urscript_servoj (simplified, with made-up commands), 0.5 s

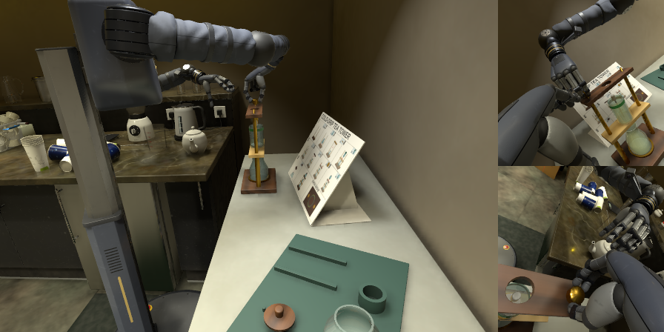R joints 80 -3 -80 52 113 -85 -81, 510 116 1186, -1 0 -100, -69 73 1, 23, tips 15 27 124, 24 65 125, 6 64 125, -10 40 66, -21 39 59. L joints -17 48 19 120 108 -59 -47, 406 257 1190, 20 -52 -83, -53 65 -54, 96, tips 15 12 123, 21 -106 124, 4 -106 125, -13 -107 122, -28 -104 102. Torso joints 926. Camera 27 -992 1383, 34 86 -37, 92 -39 -7
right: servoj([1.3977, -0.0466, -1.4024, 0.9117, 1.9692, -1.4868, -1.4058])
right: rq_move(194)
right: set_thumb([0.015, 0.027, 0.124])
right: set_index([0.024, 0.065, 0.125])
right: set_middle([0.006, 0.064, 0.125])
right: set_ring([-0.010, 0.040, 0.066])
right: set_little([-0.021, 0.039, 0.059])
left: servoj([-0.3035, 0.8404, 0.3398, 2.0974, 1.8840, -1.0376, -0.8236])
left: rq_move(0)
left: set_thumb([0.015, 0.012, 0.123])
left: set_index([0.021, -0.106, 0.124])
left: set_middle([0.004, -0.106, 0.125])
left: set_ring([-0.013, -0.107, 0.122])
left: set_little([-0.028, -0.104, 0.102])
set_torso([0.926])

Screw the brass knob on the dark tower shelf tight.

right: servoj([1.3810, 0.0652, -1.4063, 1.1231, 1.8944, -1.2963, -1.0899])
right: rq_move(246)
right: set_thumb([0.017, 0.044, 0.119])
right: set_index([0.023, 0.058, 0.123])
right: set_middle([0.006, 0.056, 0.122])
right: set_ring([-0.010, 0.040, 0.063])
right: set_little([-0.020, 0.039, 0.056])
left: servoj([-0.3048, 0.8402, 0.3404, 2.1010, 1.8828, -1.0364, -0.8210])
